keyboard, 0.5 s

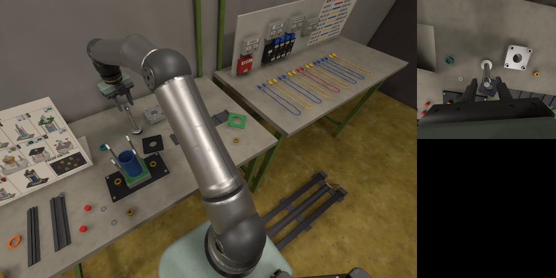R -348 507 588, 0 100 0, 67 0 74, 41. Base. Camera 679, 0 78 63, 100 0 0

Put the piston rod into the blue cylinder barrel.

> f23
